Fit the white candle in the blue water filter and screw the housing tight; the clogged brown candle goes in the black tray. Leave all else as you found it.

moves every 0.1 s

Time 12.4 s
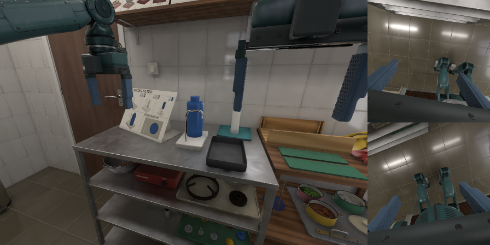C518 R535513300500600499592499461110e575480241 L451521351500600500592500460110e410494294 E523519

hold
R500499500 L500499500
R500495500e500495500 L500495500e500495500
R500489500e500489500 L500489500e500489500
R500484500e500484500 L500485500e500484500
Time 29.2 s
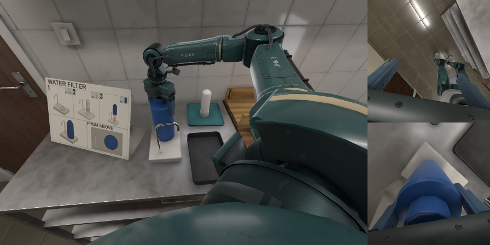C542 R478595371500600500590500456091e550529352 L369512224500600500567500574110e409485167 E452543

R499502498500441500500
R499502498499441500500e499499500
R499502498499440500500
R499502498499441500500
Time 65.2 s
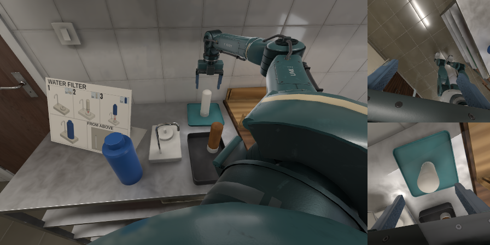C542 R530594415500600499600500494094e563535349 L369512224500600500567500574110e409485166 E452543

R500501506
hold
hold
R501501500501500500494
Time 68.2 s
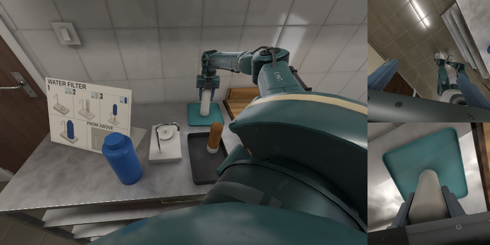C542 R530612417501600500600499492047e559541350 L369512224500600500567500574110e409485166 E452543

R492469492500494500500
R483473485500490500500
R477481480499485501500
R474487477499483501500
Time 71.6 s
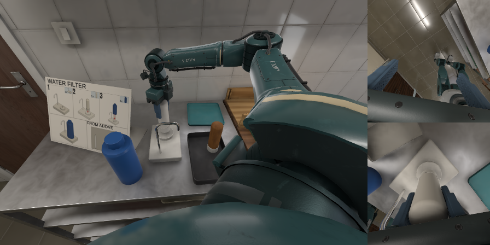C542 R479598371500600500546500589047e551533353 L369512224500600500567500574110e409485167 E452543

R500500500
hold
hold
hold
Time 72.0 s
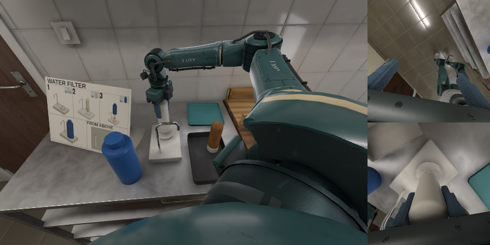C542 R479598371500600500546500589047e551533352 L369512224500600500567500574110e409485167 E452543

hold
hold
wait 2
R500502501
hold
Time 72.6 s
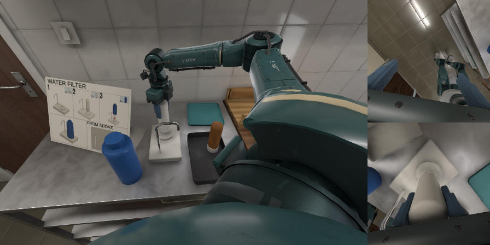C542 R479598371500600500546500589047e551533353 L369512224500600500567500574110e409485167 E452543

hold
R500503500
R501503501
hold
R500503500
hold
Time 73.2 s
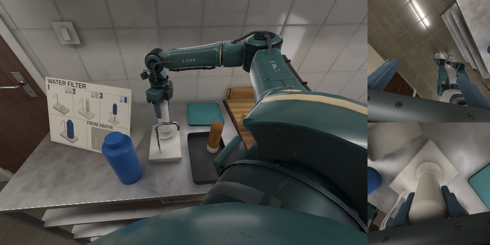C542 R479598371500600500546500589047e551533353 L369512224500600500567500574110e409485167 E452543

hold
R499503501
R499503502
R500503502
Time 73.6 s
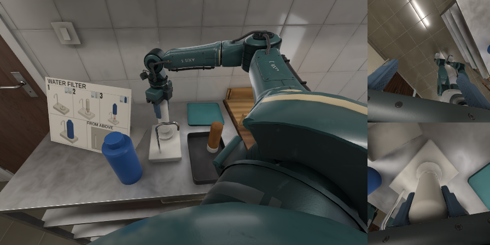C542 R478598371500600500546500589047e550533353 L369512224500600500567500574110e409485167 E452543

hold
R501502502
R502503502
R502503501
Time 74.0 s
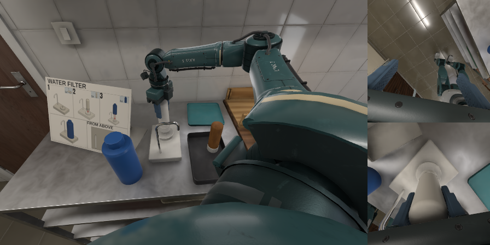C542 R479599371499600500546501589047e551533353 L369512224500600500567500574110e409485167 E452543

R501501500500500499500
R500500500
R500501500500500500500
R500502500500500501500
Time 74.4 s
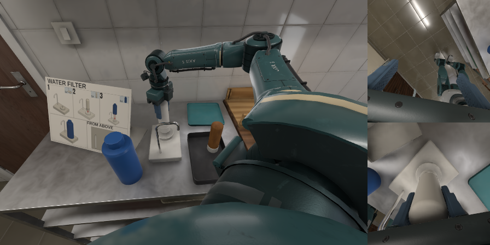C542 R479600371499600500546501589047e551533353 L369512224500600500567500574110e410485167 E452543

R500502500
R499503500500500501500
R499503500
R500503500
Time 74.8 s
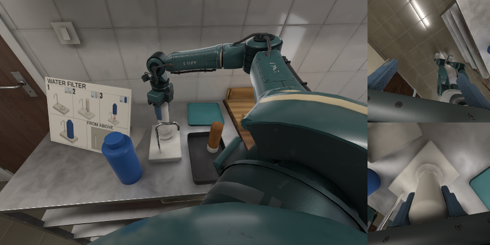C542 R479601371498600500546501589047e552534352 L369512224500600500567500574110e409485167 E452543

R500503499
R500503499
R499503500
R499503500
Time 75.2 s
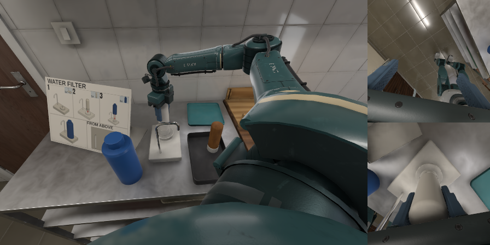C542 R479603371498600500546501589047e551534353 L369512224500600500567500574110e409485167 E452543

R500503500
R500503500
R500503500
R500503499
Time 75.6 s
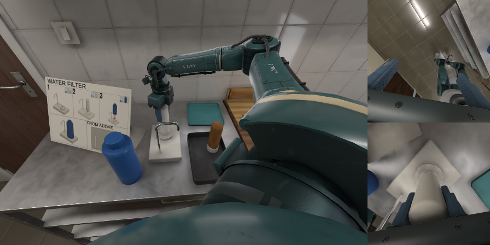C542 R479604371498600500546501589047e551535353 L369512224500600500567500574110e409485167 E452543

R500504499
R500504500499500500500
R500505500499500499500
hold
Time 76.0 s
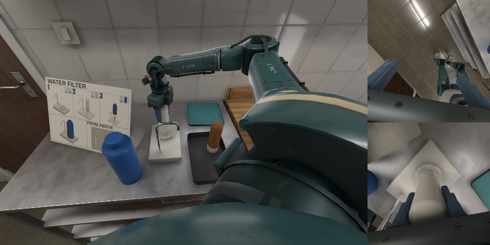C542 R478604372498600500546501589047e550535353 L369512224500600500567500574110e409485167 E452543

R502504500500500499500
R502503500500500499500
R502503500500500498500
R500500501500500500500
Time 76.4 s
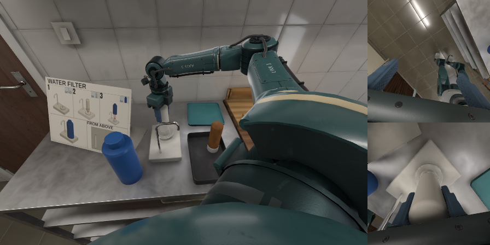C542 R478604371500600500546500589047e550535353 L369512224500600500567500574110e409485167 E452543

hold
hold
R500500500
hold
R500500500500500500528
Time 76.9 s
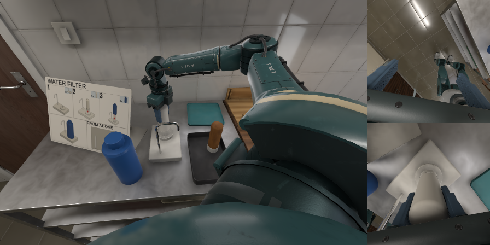C542 R478604371500600500546500589047e550535353 L369512224500600500567500574110e409485167 E452543

hold
hold
hold
hold
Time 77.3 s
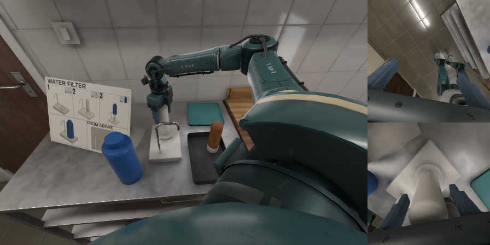C542 R478604371500600500546500589075e550535353 L369512224500600500567500574110e409485167 E452543

hold
R500499500
R500493500
R500484500
R500471500
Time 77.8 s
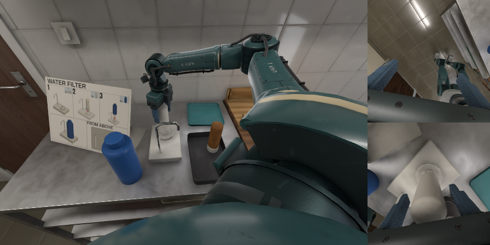C542 R478601371500600500546500589075e550534353 L369512224500600500567500574110e409485167 E452543

R499461499
R497456496500501500500
R493457490500502500504
R488466481
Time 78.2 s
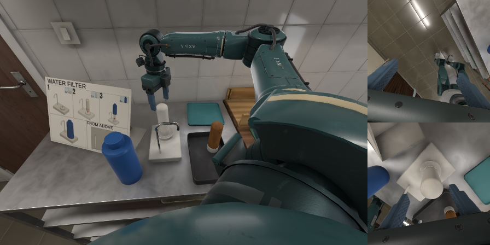C542 R477583369499600500547500588076e551529352 L369512224500600500567500574110e409485167 E452543

R482478472500499500515e487486500
R476490464
R472497459500500500514
R471500456
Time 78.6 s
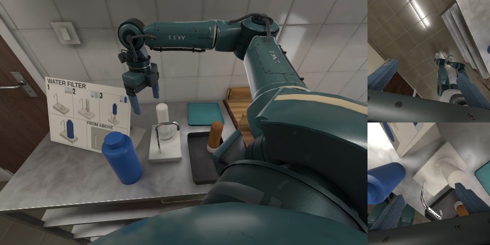C542 R467577354499600501546500589099e543524353 L369512224500600500567500574110e409485167 E452543

R472501456499501500511
R472501457e467492498
R473501459e466491496
R474501461e467492495
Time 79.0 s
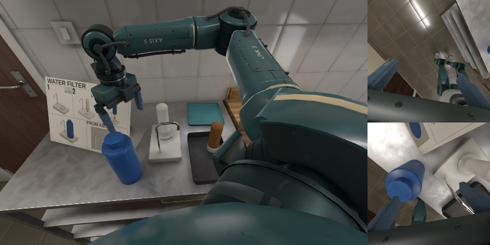C542 R457577338500600500547500588110e529521352 L369511224500600500567500574110e409485167 E452543

R478501466500501500500
R485500477
R491500486
R496500494
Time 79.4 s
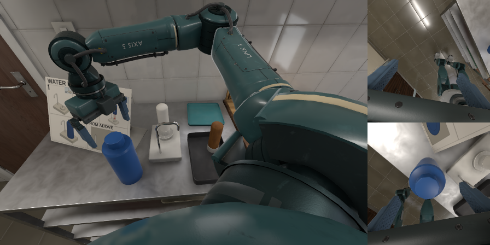C542 R448577325500600501548499588110e519519350 L369512224500600500567500574110e409485167 E452543

hold
hold
R500506501
R501514501
